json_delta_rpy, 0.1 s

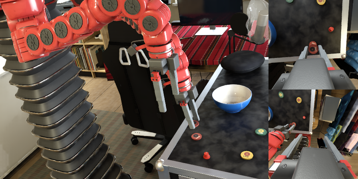R 666 -255 497, 0 0 -100, 0 -100 0, 80. L 653 -82 295, 17 0 -98, 0 -100 0, 37. Camera 1027 -912 939, -52 72 -46, 85 48 -20

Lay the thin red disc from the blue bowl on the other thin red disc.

{"left": {"position": {"x": 0.6, "y": 0.9, "z": -9.9}, "grip": 0.40}}
